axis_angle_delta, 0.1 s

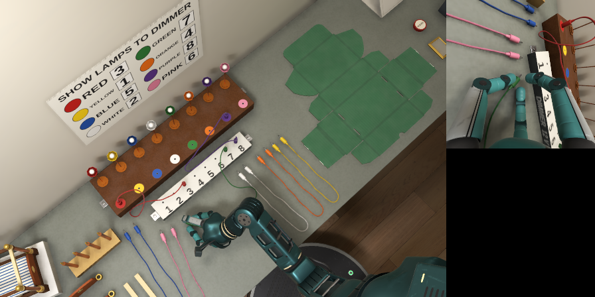R 529 -53 808, 76 4 -64, 36 -85 38, 21, tips 0 -19 153, 16 9 153, -16 9 152. Base. Camera 352 89 2211, 13 -27 -96, -91 -41 0

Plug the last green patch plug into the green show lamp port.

position: 0.0 0.0 -0.7; gripper: 2.1; thumb: 0.0 0.0 0.0; index: 0.0 0.0 0.0; middle: -0.1 0.0 0.0
base: 0.0 0.0 0.0
